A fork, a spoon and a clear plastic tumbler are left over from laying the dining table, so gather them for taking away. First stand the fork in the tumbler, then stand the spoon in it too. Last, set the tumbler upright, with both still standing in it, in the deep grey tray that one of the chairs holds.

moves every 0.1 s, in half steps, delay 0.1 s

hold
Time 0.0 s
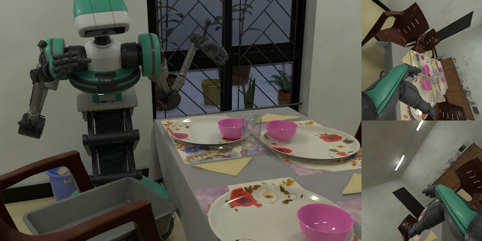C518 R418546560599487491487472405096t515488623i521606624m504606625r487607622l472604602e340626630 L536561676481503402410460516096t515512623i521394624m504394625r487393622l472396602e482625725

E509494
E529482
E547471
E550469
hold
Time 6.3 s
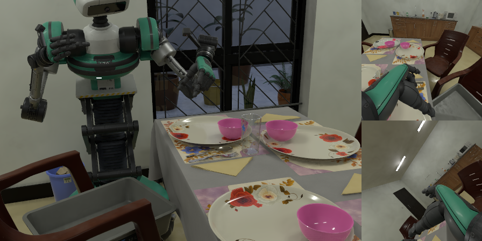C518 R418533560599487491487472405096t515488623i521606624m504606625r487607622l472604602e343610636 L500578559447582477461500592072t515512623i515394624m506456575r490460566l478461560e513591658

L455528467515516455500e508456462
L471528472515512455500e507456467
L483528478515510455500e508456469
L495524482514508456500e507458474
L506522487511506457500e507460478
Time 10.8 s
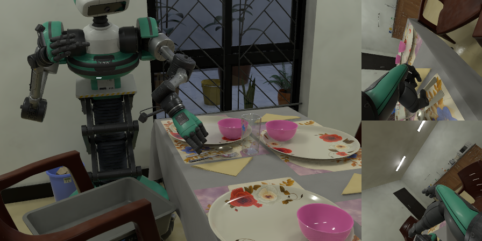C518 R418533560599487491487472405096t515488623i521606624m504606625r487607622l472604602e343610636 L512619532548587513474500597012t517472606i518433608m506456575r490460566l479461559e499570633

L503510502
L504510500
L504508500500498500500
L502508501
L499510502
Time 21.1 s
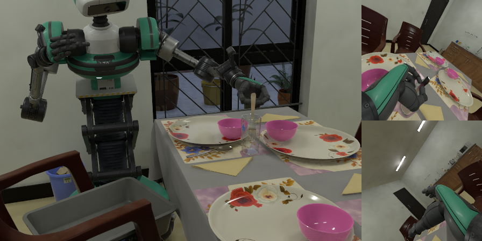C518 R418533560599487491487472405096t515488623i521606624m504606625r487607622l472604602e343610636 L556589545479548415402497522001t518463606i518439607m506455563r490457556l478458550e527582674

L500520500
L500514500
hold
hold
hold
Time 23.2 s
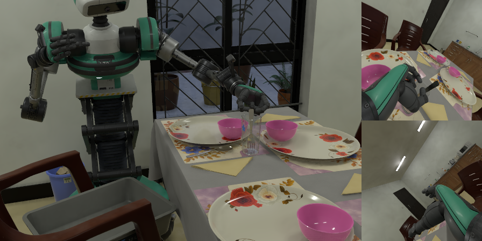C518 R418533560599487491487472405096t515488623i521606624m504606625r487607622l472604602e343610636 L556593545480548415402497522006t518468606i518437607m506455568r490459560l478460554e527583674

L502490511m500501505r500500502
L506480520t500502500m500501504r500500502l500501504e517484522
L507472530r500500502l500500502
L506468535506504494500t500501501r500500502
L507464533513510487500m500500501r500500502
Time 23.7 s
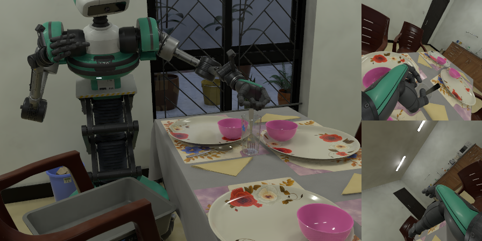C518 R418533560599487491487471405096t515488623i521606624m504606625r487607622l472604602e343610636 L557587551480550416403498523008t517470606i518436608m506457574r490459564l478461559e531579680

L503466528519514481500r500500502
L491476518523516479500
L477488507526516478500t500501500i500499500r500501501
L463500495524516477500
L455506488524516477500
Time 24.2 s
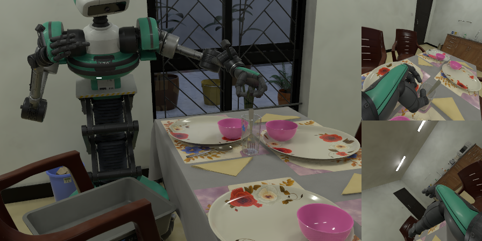C518 R418533560599487491487471405096t515488623i521606624m504606625r487607622l472604602e343610636 L553583555480570431408511537009t517470607i518435608m506457574r490460566l478460559e534571681

L452510486523516479500
L452510486523516479500
L452512486524516477500
L453514484524516477500
L455518485526516478500
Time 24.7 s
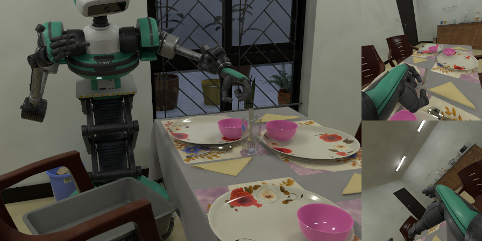C518 R418533560599487491487472405096t515488623i521606624m504606625r487607622l472604602e343610636 L540587552488586451418519554009t517471607i518435608m506457574r490460566l478460559e531572672

L456520486526516478500t500501500
L459522486523516479500
L461526487523516479500e487496465
L461530487524516477500e484496466
L461532487524516477500i500499500
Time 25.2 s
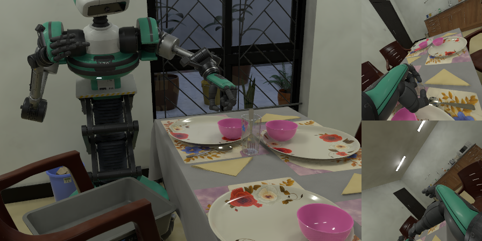C518 R418533560599487491487472405096t515488623i521606624m504606625r487607622l472604602e343610636 L530595549501596473432520570010t517471607i518435608m506457574r490460566l478460559e527572662

L463534488524516477500
L465536487524516477500
L465536487523516479500
L465536487523516479500t500501500
L467538488524516477500
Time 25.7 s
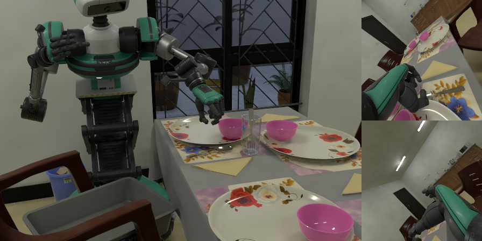C518 R418533560599487491487472405096t515488623i521606624m504606625r487607622l472604602e343610636 L521605546519598494448515584011t517472607i518434608m506457574r490460566l478460559e520573652

L465538487524516477500
L464540489523516479500
L464540489521516478500i500499500
L464540489522516476500
L468534491520514480500
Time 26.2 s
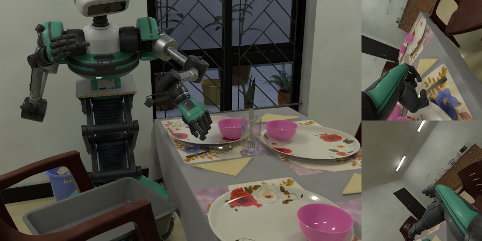C518 R418533560599487491487472405096t515488623i521606624m504606625r487607622l472604602e343610636 L512616544540591511464505593012t518472607i518434608m506457574r490460566l478460559e511574643

L477524492516510486500
L486516496510506492500
hold
L499500502501502498500
hold
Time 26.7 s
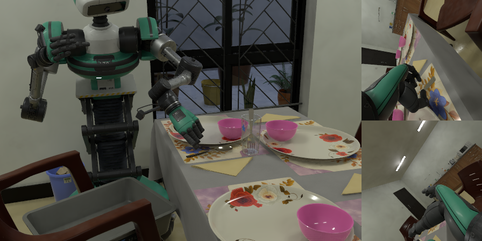C518 R418533560599487491487472405096t515488623i521606624m504606625r487607622l472604602e343610636 L509619543548587516469500595012t518472607i518433608m506457574r490460566l478460559e507574639

L500500500
L500502500
L503506499500498500500
L504508500
L504508500
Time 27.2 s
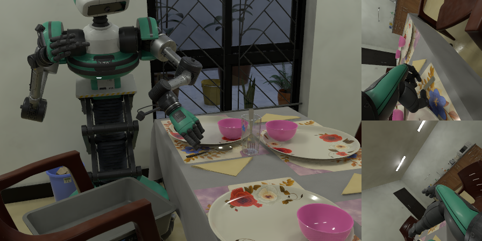C518 R418533560599487491487472405096t515488623i521606624m504606625r487607622l472604602e343610636 L509620543548586516469500595012t518472607i518433608m506457574r490460566l478460559e506574639

L504508500
L506508499498498499500
L506508499
L504508500
L504508500
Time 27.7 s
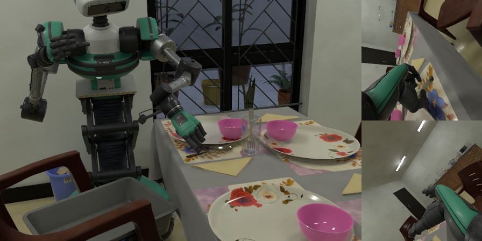C518 R418533560599487491487472405096t515488623i521606624m504606625r487607622l472604602e343610636 L511623543548586516468500595012t518472607i518433608m506457574r490460566l478460559e506575639

L506508502500498500500
L504508500
L503508499
L501508498
L500508500
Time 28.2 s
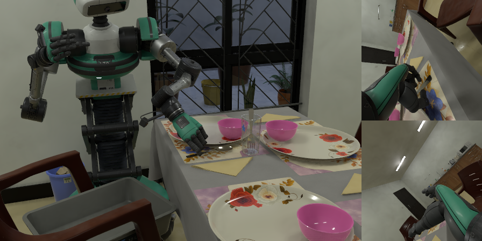C518 R418533560599487491487472405096t515488623i521606624m504606625r487607622l472604602e343610636 L512625542548586516467500594012t518472607i518433608m506457574r490460566l478460559e505576639

L502508501
L502508501e503496499
L500510500
L500508500
L500498500
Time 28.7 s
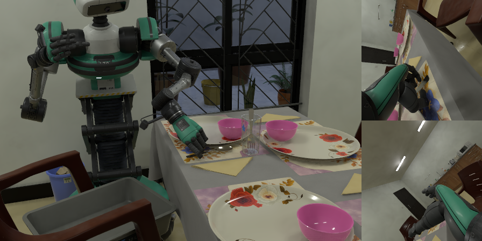C518 R418533561599487491487471405096t515488623i521606624m504606625r487607622l472604602e343610636 L512627543548586516467501594012t517472606i518433608m506457574r490460566l478460559e505576639

hold
hold
hold
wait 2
Lt500496500i500504500
Lt500495500i500505500
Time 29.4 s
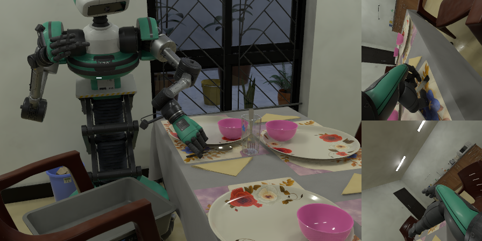C518 R418533560599487491487472405096t515488623i521606624m504606625r487607622l472604602e343610636 L512627542548586516467500594011t517472606i518434608m506457574r490460566l478460559e505576639

Li500505500
Li500505500
L499500502i500505500
Lt500499500i500505500
Lt501498500i501505500
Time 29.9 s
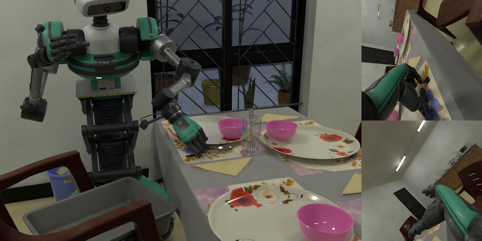C518 R418533560599487491487472405096t515488623i521606624m504606625r487607622l472604602e343610636 L512627542548586516467500594003t517467607i518441608m506457574r490460566l478460559e506576639

L502502501t500497500i501506500
Lt500498500i500501499
Lt500498498i500504497m500500499
Lt501496498i501506497m500500497r500499498l501500498
Lt501496498r500500497
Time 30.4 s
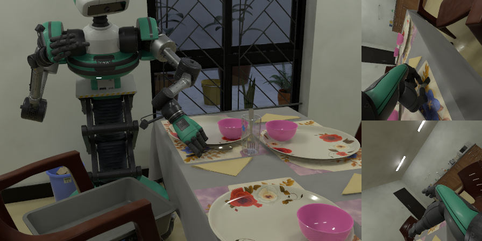C518 R418533560599487491487472405096t515488623i521606624m504606625r487607622l472604602e343610636 L512627542548586516467500594001t517466606i518443608m506456573r490460565l479460559e506576639

Li501506497m500500497l500500497
Lt501494498i501507497m500500497r500500497
Lt501494497i502507496m500500497r500500497l500500498
Lt501493497i502508496m500500497r500500497l501499498
hold
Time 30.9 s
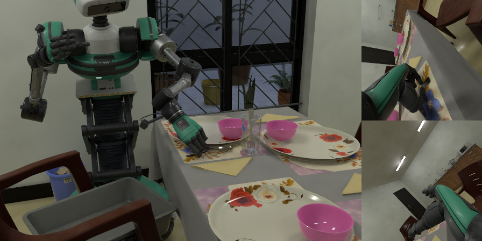C518 R418533561599487491487471405096t515488623i521606624m504606625r487607622l472604602e343610636 L512627542548586516467501594001t518466606i519443608m506456568r490460561l479460555e506576639

L498502499501500503500t501492496i501509495m500500497r500499497l500499498
L502500494500500504500
L503496488500500504500m500500497l500500498
L508490479497500508500r499499498l500499498
L510484478494500513500t500494497i501506497m500499498
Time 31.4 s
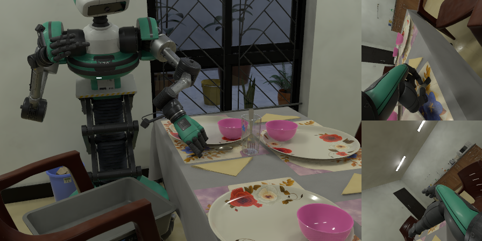C518 R418533560599487491487472405096t515488623i521606624m504606625r487607622l472604602e343610636 L513626540544589516467500594001t518466607i519443608m506456564r490459557l479459552e504575638

L508476484492498521500t500496498i501505498r499499499
L505466492490498527500m500499500r500499500
L505460496487498532500m500500501r500499501l500501501
L504460500486496534500
L505462503486496534500
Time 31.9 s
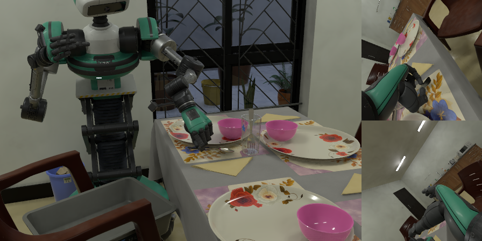C518 R418533560599487491487471405096t515488623i521606624m504606625r487607622l472604602e343610636 L513618537519598507464500593002t518467607i519444609m506455564r490457557l478459552e509573641

L503462502486496534500
L504462500486496534500m500500501l501500500
L504462500486496534500
L503464502486496534500
L502462501486498534500
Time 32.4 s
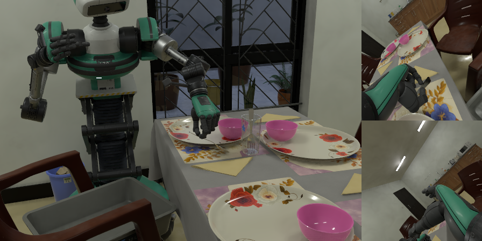C518 R418533560599487491487472405096t515488623i521606624m504606625r487607622l472604602e343610636 L513608537488599493461501592002t518467607i519444609m506456565r490457558l478459552e515574647

L504462500486498534500e517498518
L504464500486496534500e517500518
L506464502486496534500e513504517
L505468503486496534500
L508466505486496534500
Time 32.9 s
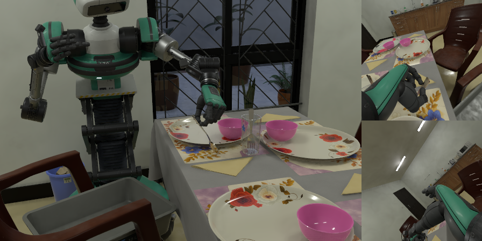C518 R418533560599487491487471405096t515488623i521606624m504606625r487607622l472604602e343610636 L513598536458589480457501590002t518467607i519444609m506456565r490457558l478459552e519574651

L512462508487494532500
L519444512490482520500
L526428519495470508500
L533420526498466503500
L539422527498464503500t501494497i501505497
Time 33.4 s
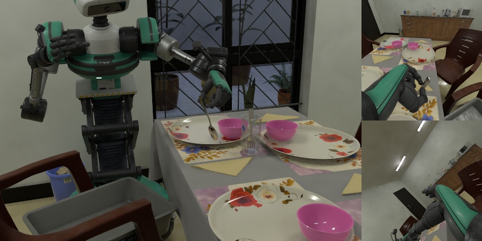C518 R418533560599487491487472405096t515488623i521606624m504606625r487607622l472604602e343610636 L519581540451579463440500580002t518467607i519444609m506456565r490457558l478459552e524573657

L544426528497464501500i501506497m500500499r500500499
L546432529499464502500t501493496i501507496m500500498l500499499
L551440532499464502500t500492496
L556452535499464502500t500491495i501508495r500499499e519478522
L562464537499464502500i502508495
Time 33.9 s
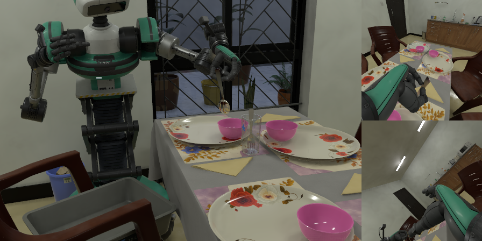C518 R418533560599487491487472405096t515488623i521606624m504606625r487607622l472604602e343610636 L533564547465577446416500555002t518466607i518444608m506456563r490457557l478458551e529568663

L568474539497464501500m500499499
L573482542496464502500t500493496i501506496r500500499
L571488541498466503500t501494497i501506497
L558494532499472502500t500496498i500504498
L541496521500482500500m500501501r500500501
